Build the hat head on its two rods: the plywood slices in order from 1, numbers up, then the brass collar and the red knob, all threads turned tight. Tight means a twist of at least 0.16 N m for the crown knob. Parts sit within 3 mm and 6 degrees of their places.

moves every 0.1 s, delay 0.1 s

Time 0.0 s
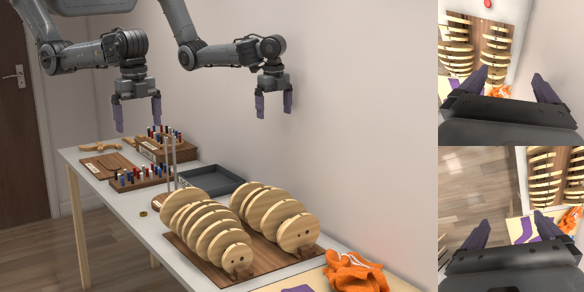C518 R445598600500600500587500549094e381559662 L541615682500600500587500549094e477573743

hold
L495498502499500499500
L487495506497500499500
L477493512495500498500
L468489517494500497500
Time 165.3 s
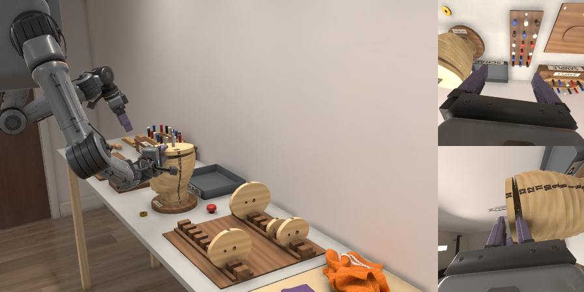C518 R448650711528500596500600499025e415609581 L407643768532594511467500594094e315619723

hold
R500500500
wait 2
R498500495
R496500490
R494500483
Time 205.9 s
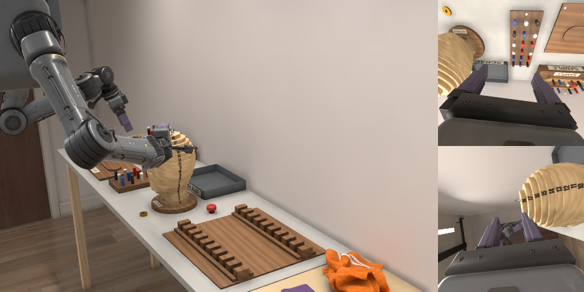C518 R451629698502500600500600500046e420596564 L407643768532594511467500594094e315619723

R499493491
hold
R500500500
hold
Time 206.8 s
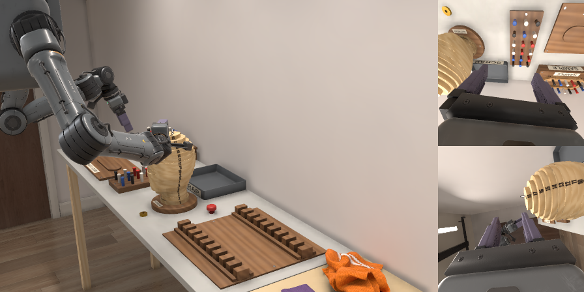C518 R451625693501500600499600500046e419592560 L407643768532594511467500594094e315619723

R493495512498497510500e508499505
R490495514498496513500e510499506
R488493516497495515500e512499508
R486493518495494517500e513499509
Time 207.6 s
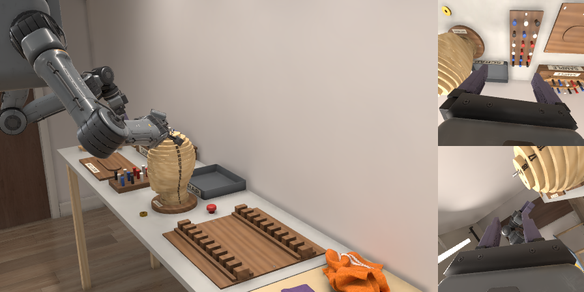C518 R440620706484509598458590485046e429591567 L407643768532594511467500594094e315619723

R475494516487494522500e521491514
R474495514485495522500e522490516
R475497510483496521500e522488516
R474499507481497520500e523485516
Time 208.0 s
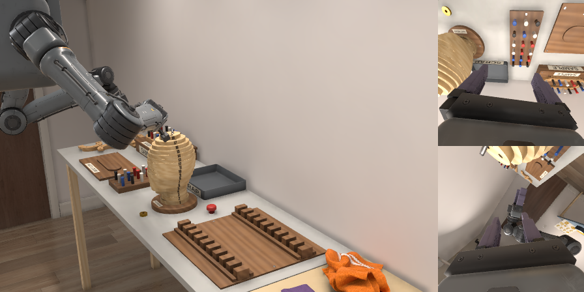C518 R429617713471521593434567465046e438587574 L407643768532594511467500594094e315619723

R475501504479499519500e523484517
R477503500478501518500e523482517
R480506495477503516500e522479517
R484508492476506513500e521477517
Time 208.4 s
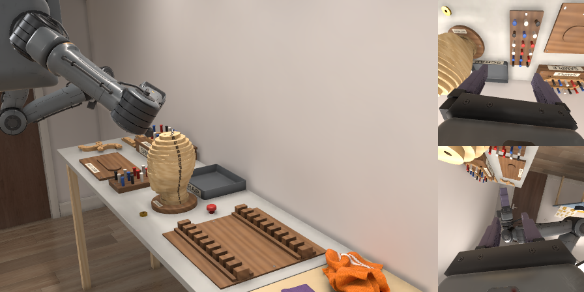C518 R418617714461540583421532448046e448580581 L407643768532594511467500594094e315619723

R488509489476508511500e520475517
R492510485476510509500e519474517
R496510483477511507500e518472516
R501510481478513505500e516471516
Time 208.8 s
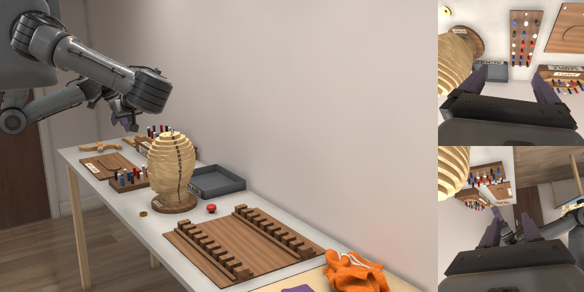C518 R412621709462562569412500453046e456570588 L407643768532594511467500594094e315619723

R505510480479515502500e514472515
R509509479481516500500e512473514
R512507479484516499500e510473512
R515505479486516497500e508473512
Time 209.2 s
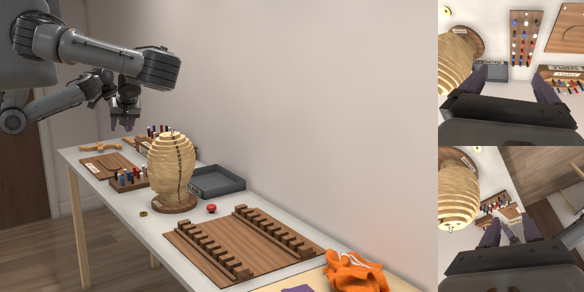C518 R415626700474580554404485475046e462558595 L407643768532594511467500594094e315619723

R516503480488516496500e507473511
R517502481490516496500e505475510
R517501482492515496500e504478507
R516500484493513495500e504482508
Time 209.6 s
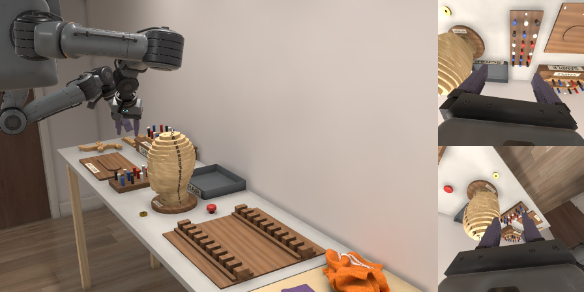C518 R422627692491590543401489502046e465546599 L407643768532594511467500594094e315619723

R515499486495511495500e501483507
R513498489496510496500e502484507
R511498491497508497500e501488505
R508498493498506497500e501492504
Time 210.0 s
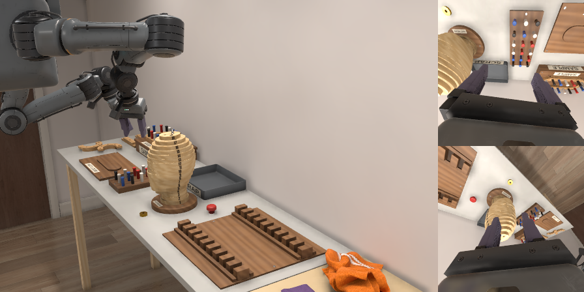C518 R429627686504593537402497521046e465539602 L407643768532594511467500594094e315619723

R506499495499504498500e500492502
R503499497499502499500e500495502
hold
R500500500
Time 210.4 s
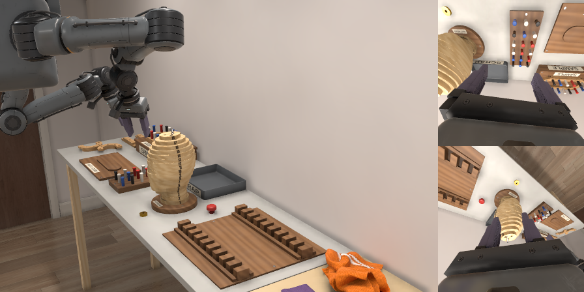C518 R432626683510593535404500527046e466536603 L407643768532594511467500594094e315619723

hold
hold
B500500502
B498496511
B496491525
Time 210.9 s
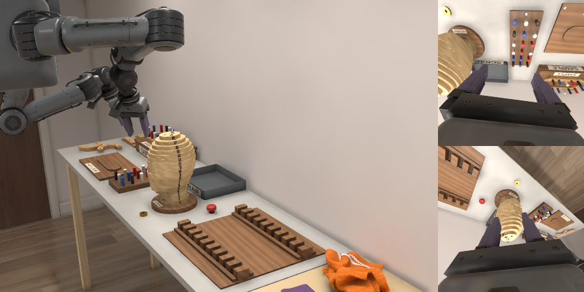C518 R432626684510593534404500527046e466536603 L407643768532594511467500594094e315619723

B494485540
B492481553
B491478563
B490476568
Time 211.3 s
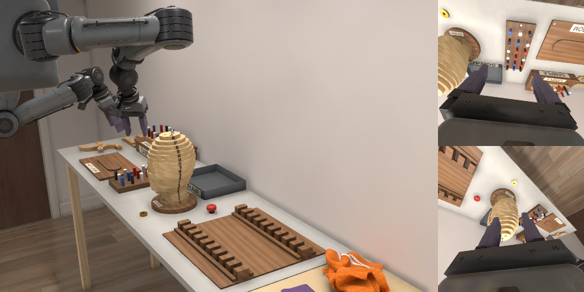C518 R429626686506593535401500516046e472536610 L395643767531594515456500590094e309619713

R500500500 B490475569
B490476566
B492479559
B493483548
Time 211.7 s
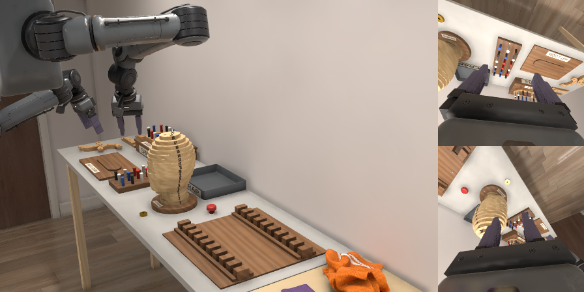C518 R424626690498593535400500495046e481536625 L374643762527594521439500579094e300619691

B495488535
B497494520
hold
hold
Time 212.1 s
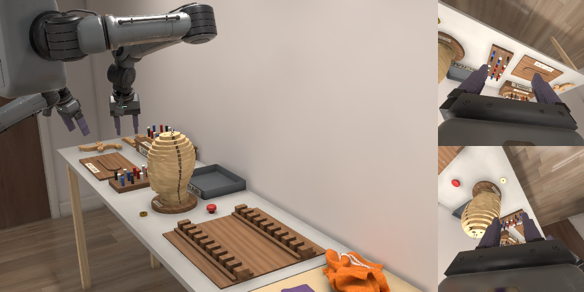C518 R421626692494593535401500484046e485536634 L363643758525594524430500571094e298619679

hold
hold
hold
R501510501
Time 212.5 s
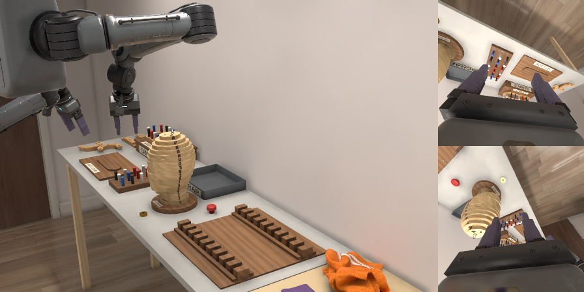C518 R420626692494593535401500484046e485536634 L363643758525594524430500572094e298619679

R502521502
R503534503
R504543505e499531498
R504549505e497533498
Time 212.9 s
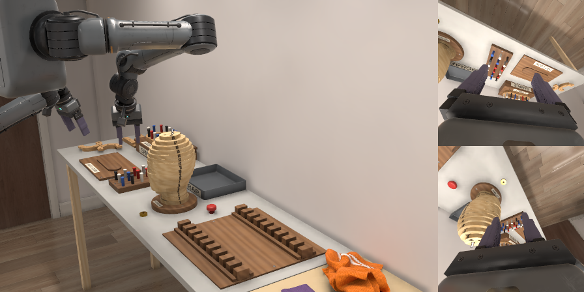C518 R422637694494594535401500484046e485543633 L363643758525594524430500572094e298619679

R504551505e496533498
R505552504e494534497
R505552505e493533498
R505552505e491530501
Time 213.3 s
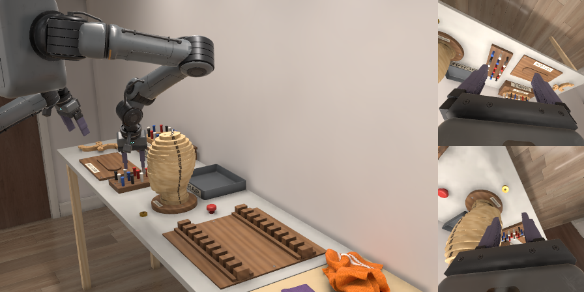C518 R424660696495594535401500484046e483557633 L363643758525594524430500571094e298619679

R505551505e490527504
R504549505e489526505
R503544504e488524506
R503533503e490518504
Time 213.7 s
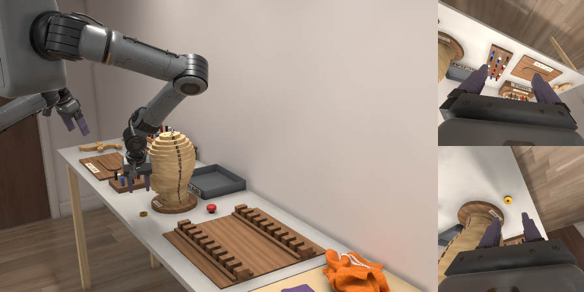C518 R426682698495594535401500484046e479570634 L363643758525594524430500571094e298619680

R502521502
R501512502
R501507501e498507496
hold
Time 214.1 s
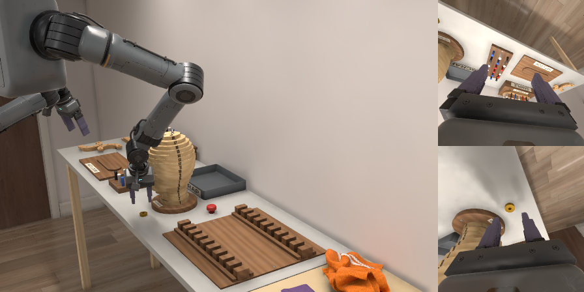C518 R426691699495593535401500484046e475576636 L363643758525594524430500571094e298619679

R500500500
hold
hold
R500508503
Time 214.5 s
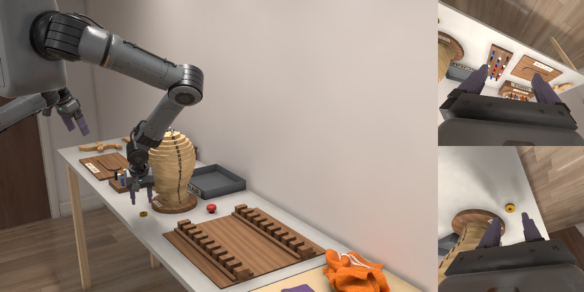C518 R426691699495593535401500484046e475578635 L363643758525594524430500571094e298619679

R500516506
R499521509500500501500
R500521510
R499518508
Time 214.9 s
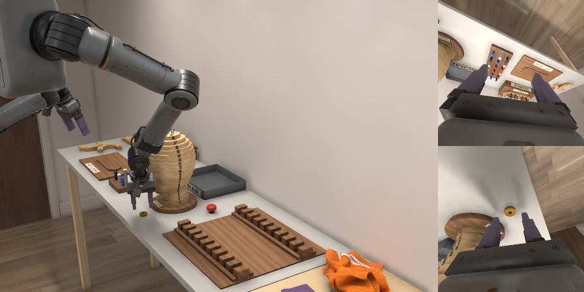C518 R426699702494593535401500484046e472581637 L363643758525594524430500571094e298619679

R499514506
R500510504
R501506502
R500504501
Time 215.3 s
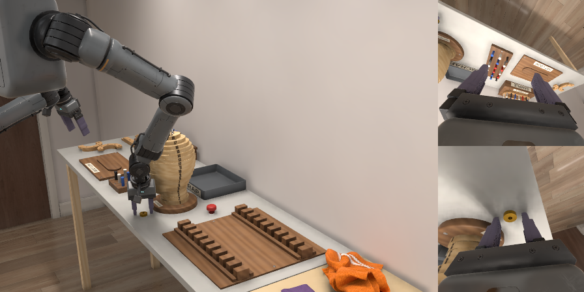C518 R426704704494593535401500484046e468586639 L363643758525594524430500572094e298619679

R500503501
R499502501
R500501501e500499503
Re500499503
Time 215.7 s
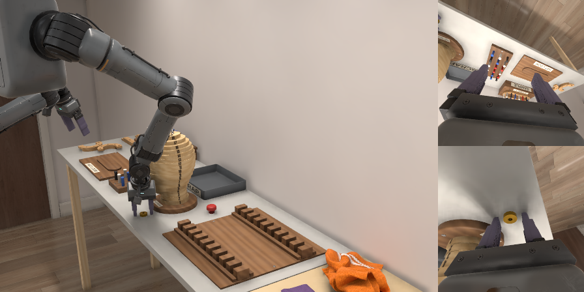C518 R426705705494593535401500484046e467587639 L363643758525594524430500571094e298619679

hold
hold
R500501500501500500460
R500501500501500500460
R500501500500499500460
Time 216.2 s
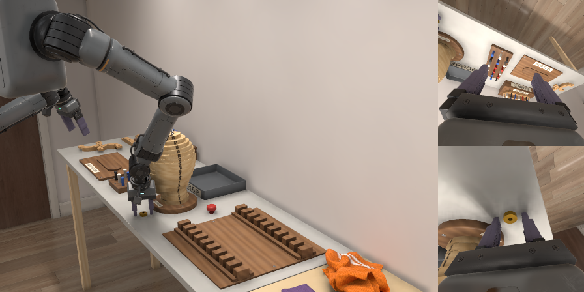C518 R426705705494593535401500484046e467586640 L363643758525594524430500572094e298619679

hold
hold
R499501500500500501463
hold
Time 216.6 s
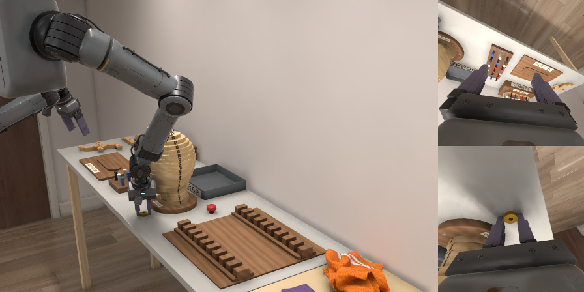C518 R426705705494593535401500483026e467586640 L363643758525594524430500571094e298619680

hold
R499496498
R499488494
R500475493
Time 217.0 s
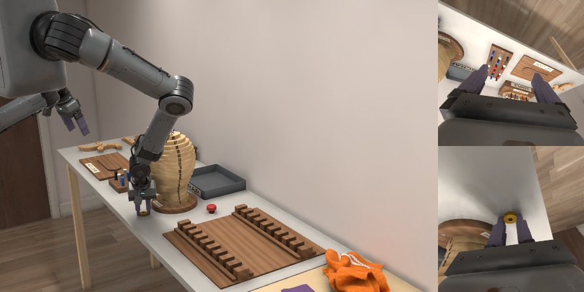C518 R426705704494593535401500483025e467586640 L363643758525594524430500571094e298619680

R497463493e517478492
R494454495e517474494
R493450498e516474495
R494448500e514474497
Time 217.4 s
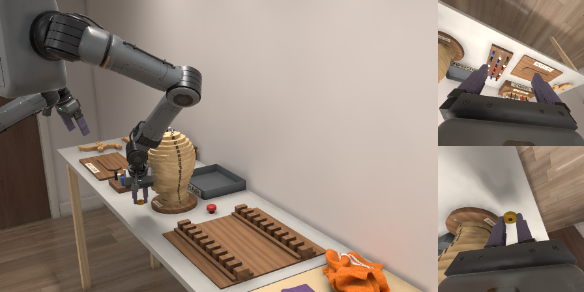C518 R425690701494593536401500483025e474577636 L363643758525594524430500572094e298619679

R496448501e512473499
R500448503e511472499
R504448505e510470500
R510449508e509467501
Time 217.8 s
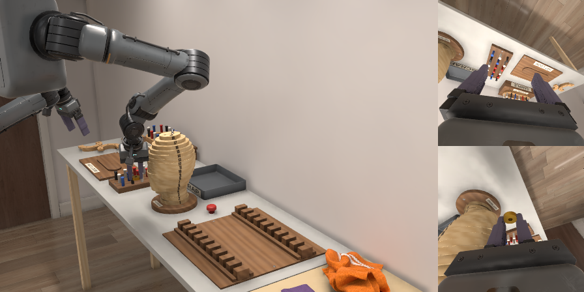C518 R423667702493593536401499483025e480565635 L363643758525594524430500572094e298619679

R515451511
R521454514
R525458517
R529462520e504471498
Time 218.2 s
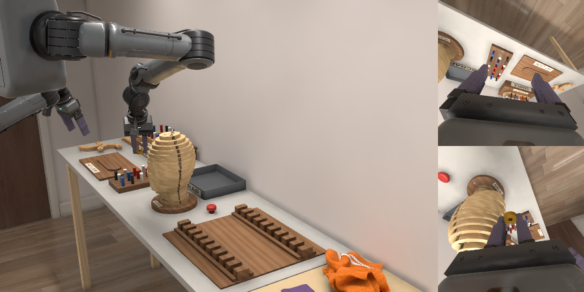C518 R429645706493593536401499483025e484551634 L363643758525594524430500572094e298619679

R533466523e501474500
R534472525e501479501
R533479526
R527485523
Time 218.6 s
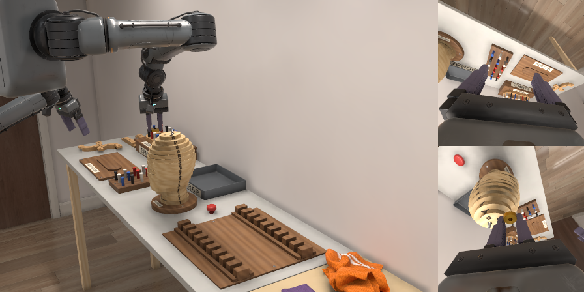C518 R442630716493593535401499483025e485540634 L363643758525594524430500571094e298619679

R521490518
R515495512
R509497508
R506498505
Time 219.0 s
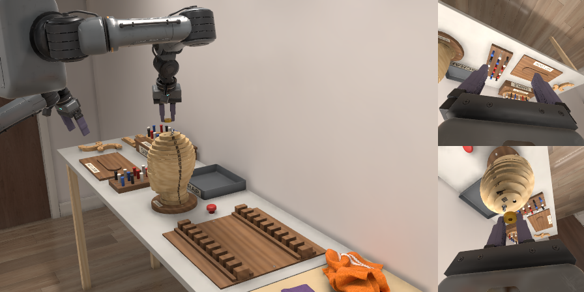C518 R452625725493593535401499483025e485538636 L363643758525594524430500572094e297620680

R504499503
R503500502
R502500502
hold
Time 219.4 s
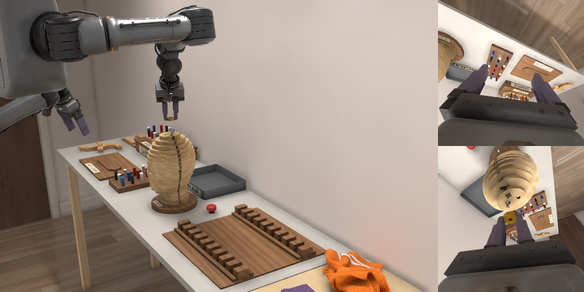C518 R454625727493593535401499483025e484538636 L363643758525594524430500572094e297620680

hold
hold
R500507500
R501513501500501499500
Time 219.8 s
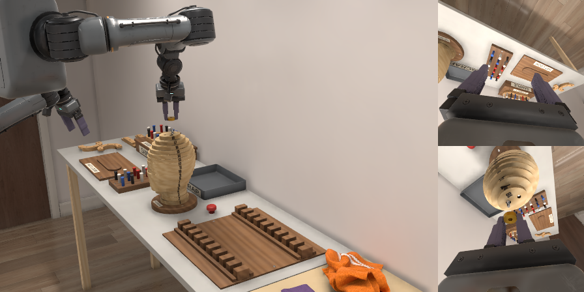C518 R454625727493593536401499483025e484538637 L363643758525594524430500571094e297620680

R501514501
R500510500
R500506500
R500504501
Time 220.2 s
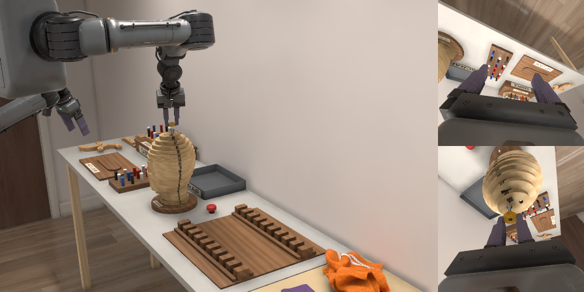C518 R454630727494593535401500484025e484541637 L363643758525594524430500572094e297620680

R500503501
R500502500
hold
R501500500
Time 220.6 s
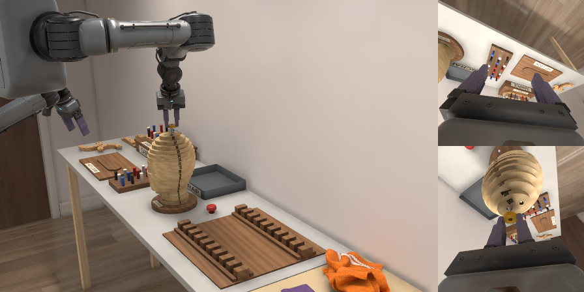C518 R454631727494593535401500484025e484542638 L363643758525594524430500572094e297620680

hold
hold
R500505500e499498503
R500509500e499503502
R500511500e499505502
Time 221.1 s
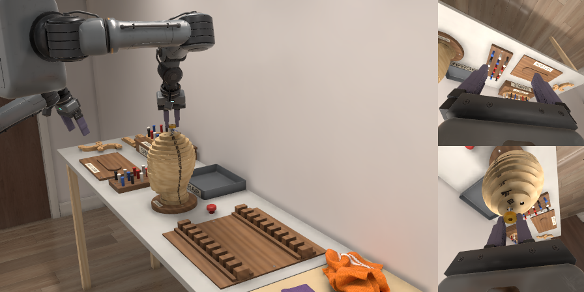C518 R454632727494593535401500484025e484541638 L363643758525594524430500571094e297620680

R500511500500499500521e499505502
R499508500
R500504500
hold
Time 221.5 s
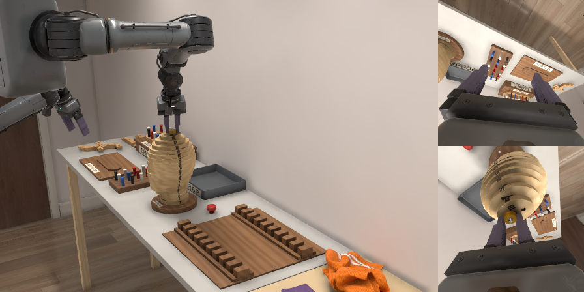C518 R454636727494593535401500483025e483544639 L363643758525594524430500571094e298619679

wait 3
R500500500
hold
hold
R500491500
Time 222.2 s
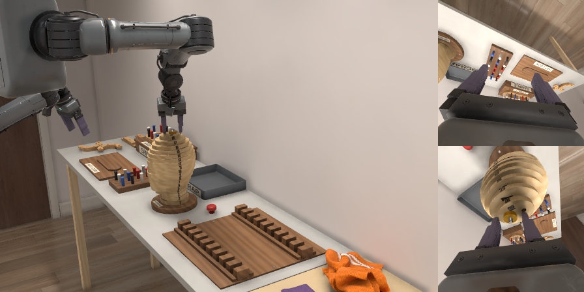C518 R454637727494593535401500483046e483544639 L363643758525594524430500572094e298619679

R500482500
R502480499
R504485497499499499500
R510496491498495498500
